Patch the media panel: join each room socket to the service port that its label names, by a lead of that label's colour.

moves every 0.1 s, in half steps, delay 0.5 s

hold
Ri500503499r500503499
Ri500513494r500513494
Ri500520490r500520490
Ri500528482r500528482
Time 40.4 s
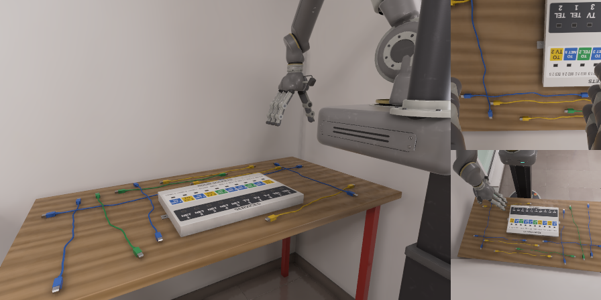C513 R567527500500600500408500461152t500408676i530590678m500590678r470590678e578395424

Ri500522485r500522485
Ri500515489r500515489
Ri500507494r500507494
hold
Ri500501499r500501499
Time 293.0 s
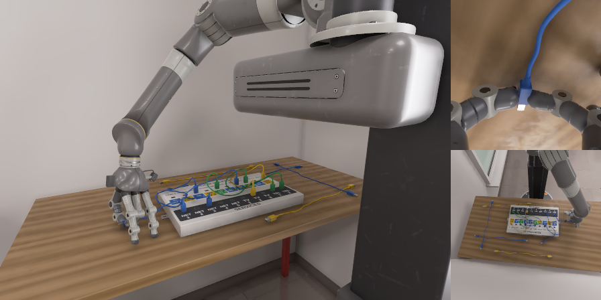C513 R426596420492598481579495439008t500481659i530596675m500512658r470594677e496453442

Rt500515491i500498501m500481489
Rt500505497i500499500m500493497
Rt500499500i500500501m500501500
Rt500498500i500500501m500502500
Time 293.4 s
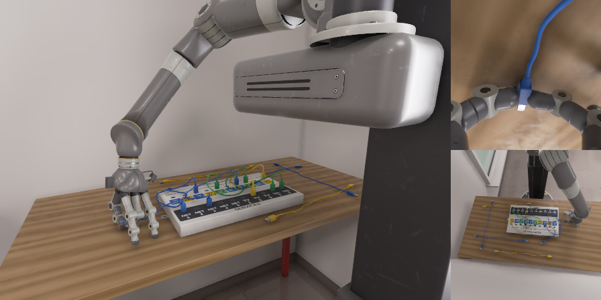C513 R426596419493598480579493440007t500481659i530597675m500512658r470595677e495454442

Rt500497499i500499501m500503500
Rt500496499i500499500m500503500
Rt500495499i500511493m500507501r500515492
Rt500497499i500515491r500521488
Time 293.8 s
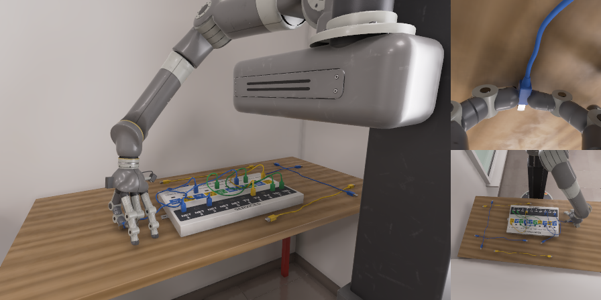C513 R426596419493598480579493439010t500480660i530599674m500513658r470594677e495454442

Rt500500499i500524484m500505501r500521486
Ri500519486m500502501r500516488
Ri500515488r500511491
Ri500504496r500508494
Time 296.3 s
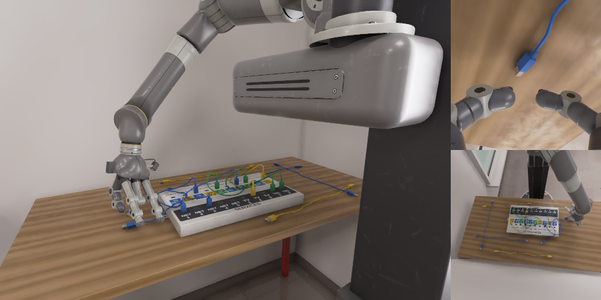C513 R427583419485597480573497432022t500476658i530625657m500521660r470625657e502442444

R507540510483518517500
R504532505493508510500
R500518500
hold
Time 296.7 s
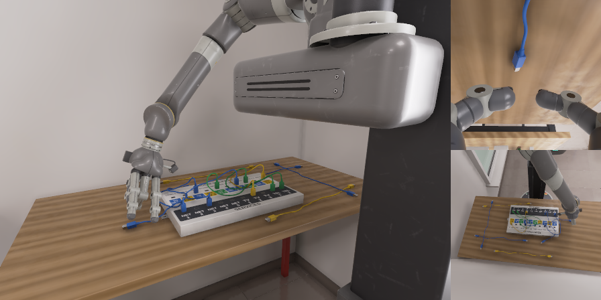C513 R433583422459587471545491411022t500476658i530625657m500521660r470625657e521446454

hold
hold
R495508496508500491500
R488516494515500484500
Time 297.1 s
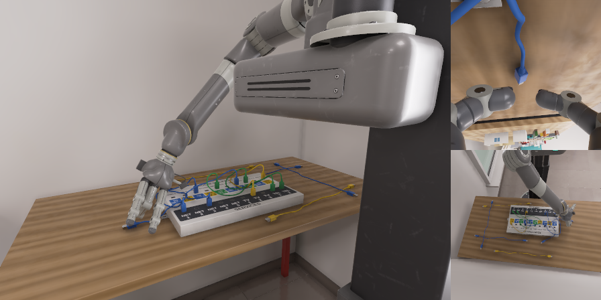C513 R433589423452582469540489409022t500476658i530625657m500521660r470625657e531459458

R484516495516498485500
R489516498513498490500
R497516502506500495500
R500518503
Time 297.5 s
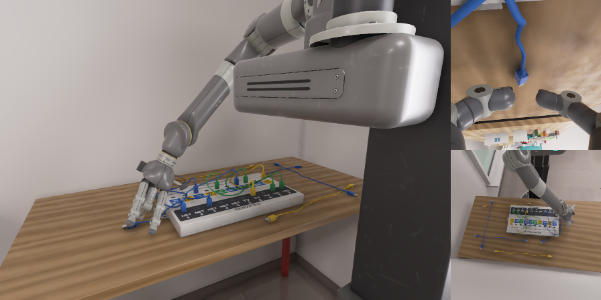C513 R433590423455585472540491409022t500476658i530625657m500521660r470625657e526456457

R500520500
R499516498
R500508500
R500502500
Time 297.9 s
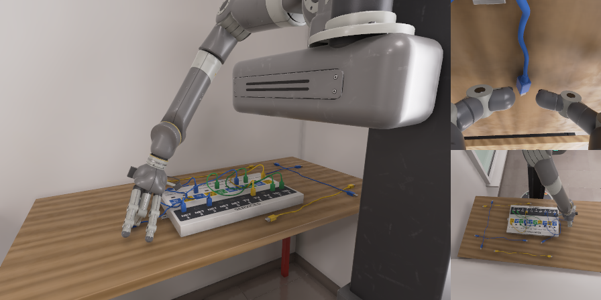C513 R431594422461589478540495408022t500476658i530625657m500521660r470625657e509448449

hold
hold
Rt500505500m500495500
hold
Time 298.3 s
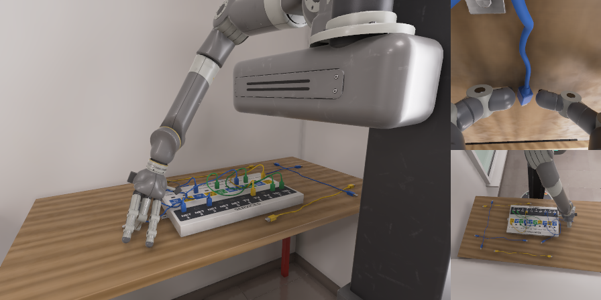C513 R430597422461589478540495408022t500476658i530625657m500521660r470625657e508451449

Rt500505500
Rt500504500m500495500
Rt500503500m500495500
Rt500499500m500499500
Rt500505496i500497503m500491495r500497503
R500502500t500512492i500493506m500482488r500493506
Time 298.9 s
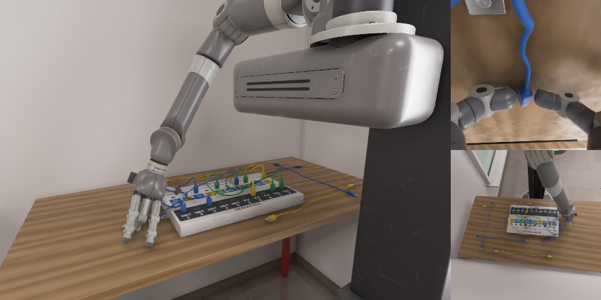C513 R430597422461589478540495408015t500480658i530625657m500517660r470625657e508451449

Rt500517489i500493506m500475483r500493506
Ri500492506m500477485r500492506
Rt500517490i500492506m500476486r500492506
Ri500492506r500492506
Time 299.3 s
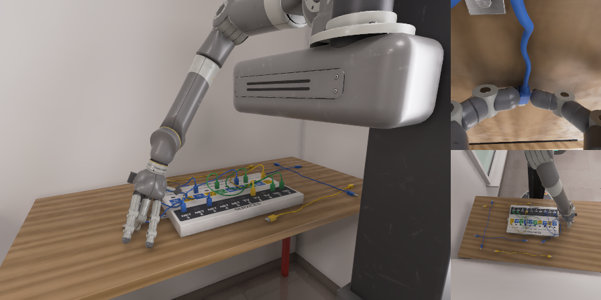C513 R431597422461589478540495408011t500481658i530625657m500515660r470625657e508451449

Ri500492506r500492505
Rr500492505
Ri500492506r500492505
Rr500492505
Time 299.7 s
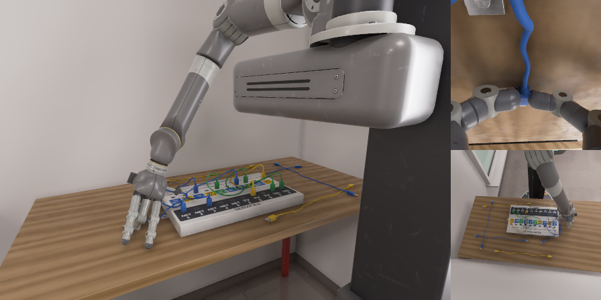C513 R431597422461589478540494408007t500482657i530618662m500512658r470615665e508451449

Ri500492506r500492504
hold
hold
R500484503t500517489r500496501
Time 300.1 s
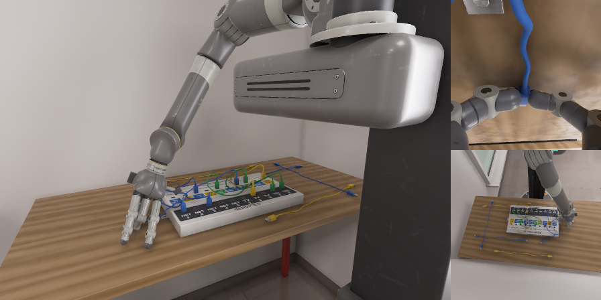C513 R431597422462589477540494409007t500483657i530616664m500512658r470606671e509452450

R501460502503500500500
R507428502506502491500i500494504
R516402501509502481500
R528398504515502466500
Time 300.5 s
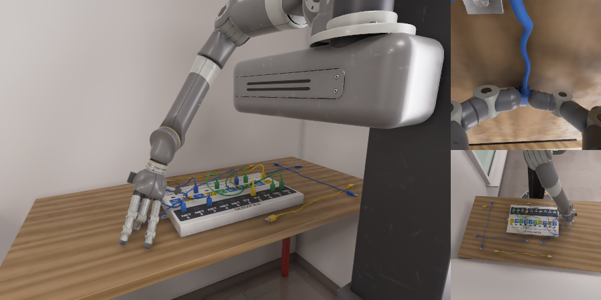C513 R431597422462589477540493409007t500483657i530616665m500512658r470598675e509452450

R546408508520502453500i500497501
R557428513522502446500e452412418
R564450520524500445500i500497502
R571470525523498443500i500494503
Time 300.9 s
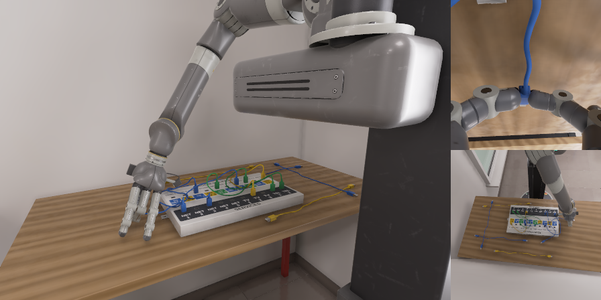C513 R432585423465592480539494408007t500483657i530608670m500512658r470594676e507435445

R573482525522494442500
R575494527519492439500i500498501
R577504530517490435500i500497501
R577516533513486433500
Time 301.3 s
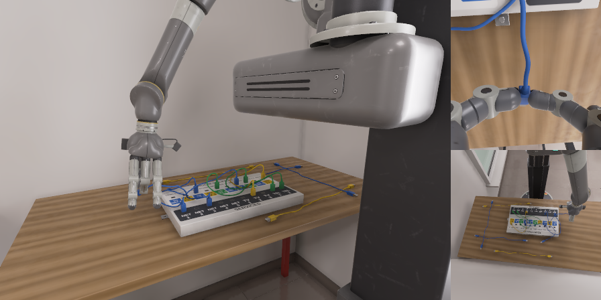C513 R445567426502600496536496407007t500483657i530604672m500512658r470594676e497415428

R573528535508484434500
R560542530503484440500i500497501m500476486e435622479
R543554521499486448500e447630482
R527550513498490464500
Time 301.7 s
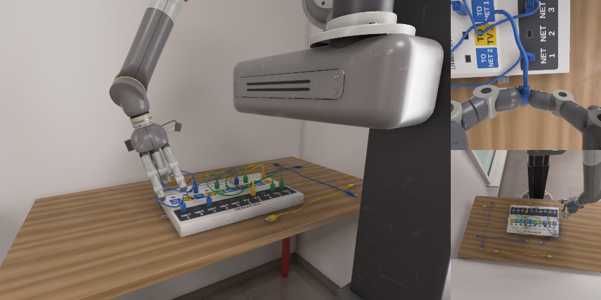C513 R462564432544589511539492408007t500483657i530600674m500512658r470594676e484419418

R511538504499494478500
R504520502
hold
hold
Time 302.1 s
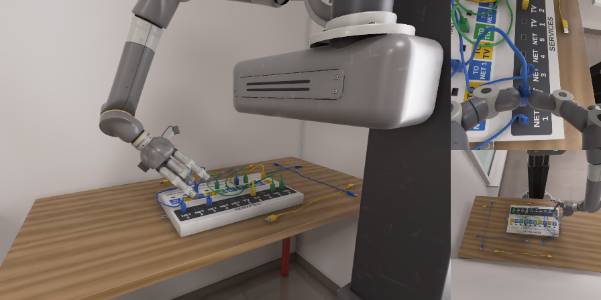C513 R476572439575563519543476413006t500483657i530595676m500512658r470594676e471442414

R500500500
Ri500506497r500506498
Ri500517491r500516492
Ri500517491r500517491
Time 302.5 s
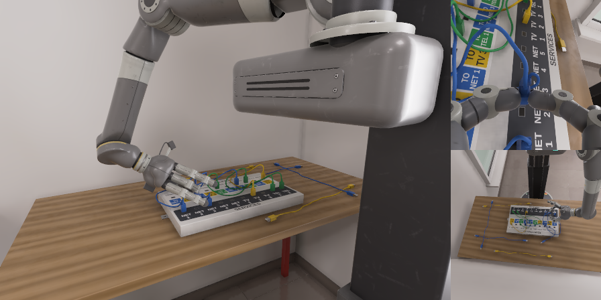C513 R477577440580556521542471414006t500483657i530595676m500512658r470594676e468452411

Ri500516490r500516490
Ri500515488r500516489
Ri500514489r500515488
Ri500511491
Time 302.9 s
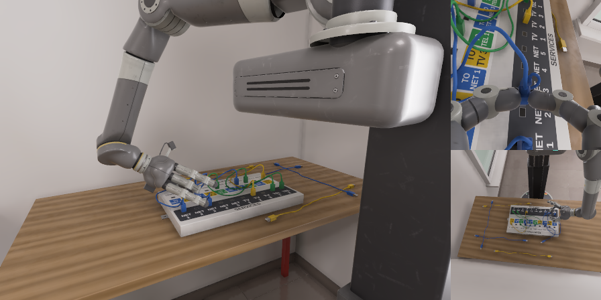C513 R477577440580556521542471414006t500483657i530597675m500512658r470598675e468452411

hold
hold
hold
R498512491497502500500
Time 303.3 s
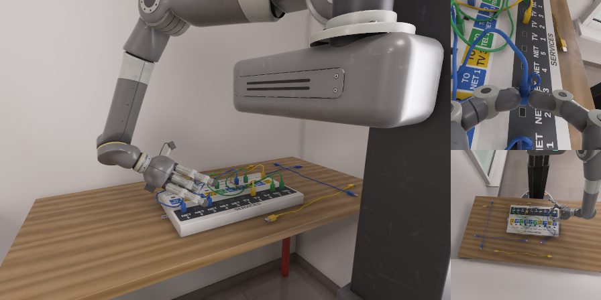C513 R477577440580556521542471414006t500483657i530618662m500512658r470619662e468452411

R496522485494506499500
R498524487
R500518493
R500512497
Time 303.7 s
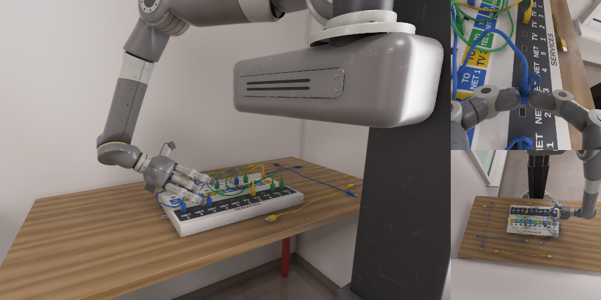C513 R477577440580556521542471414006t500483657i530626656m500512658r470626656e468452411

R500510500
R501508502
R500506503
R498504501504500502500
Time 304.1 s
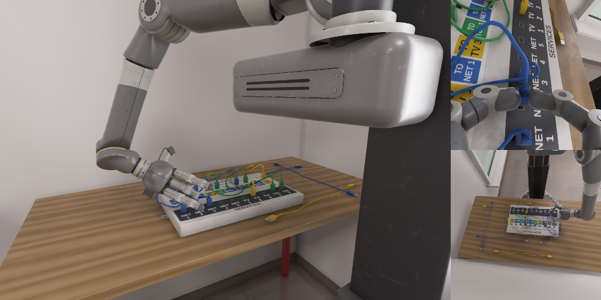C513 R477582437581556518540469414006t500483657i530626656m500512658r470626656e468457412

R500502497511500504500
R502502493519500509500
R504502492526500511500
R503504490527500510500
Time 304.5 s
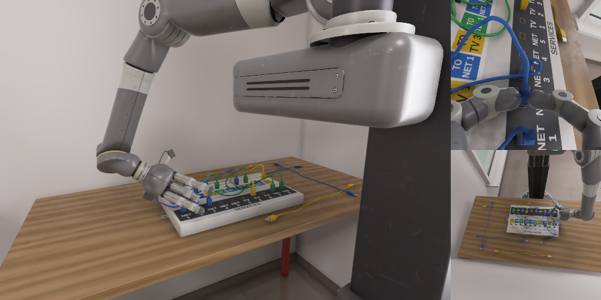C513 R477584437581556518540469414006t500483657i530626656m500512658r470626656e467459412

R502506493526500508500
R502504496
R502502499504498502500
hold
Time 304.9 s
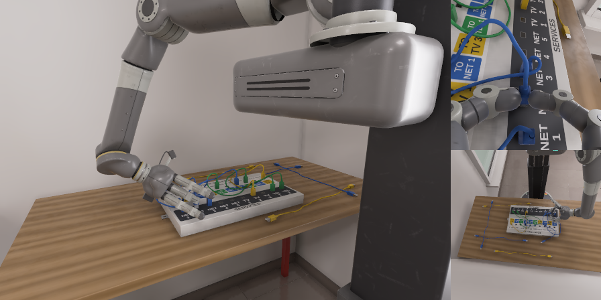C513 R477584436578557525541483410006t500483657i530626656m500512658r470626656e466456409

hold
R500502500
R501506502499500498500
R503508500
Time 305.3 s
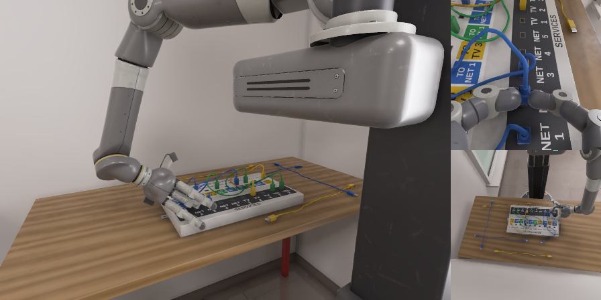C513 R477585436575557532542496409006t500483657i530626656m500512658r470626656e464455405

R504508502
hold
hold
R501504502t500513492m500481490
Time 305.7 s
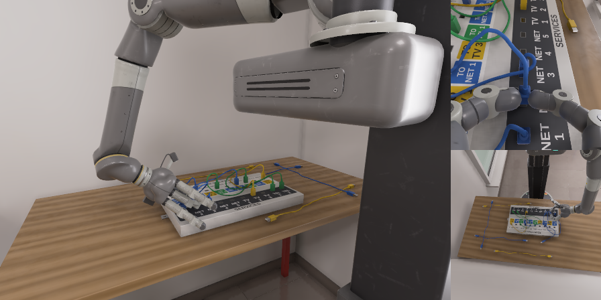C513 R477585436576557532542496409006t500483657i530626656m500512658r470626656e464455405

R500502500t500505497m500493497
R500500500t500499500i500501500m500500501
Rt500498500m500502500
Rt500497500m500503500
R501498502t500496500m500503500
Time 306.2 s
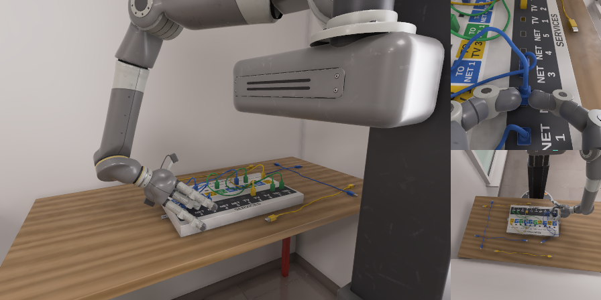C513 R477585436576557532542496409006t500483657i530626656m500513658r470626656e464456405

R501490502500498500500t500495500i500499501m500506501r500499501
R503482500501496502500t500497500
R504478499501494502500t500499500
R504480499501496502500
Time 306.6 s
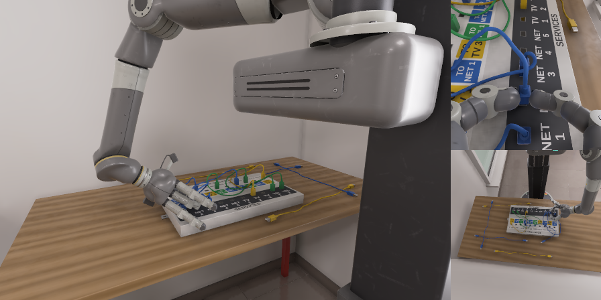C513 R477585436576557532542495409011t500480658i530626656m500515659r470626656e464456405

R501488502
hold
hold
hold
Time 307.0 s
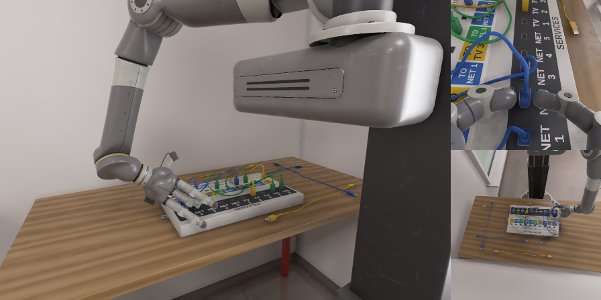C513 R478583436575557534544496410020t500477658i530625657m500520660r470625656e464452405

Rt500505500m500496500
R500500500500498500500t500506500m500495500
hold
Rt500504500m500495500
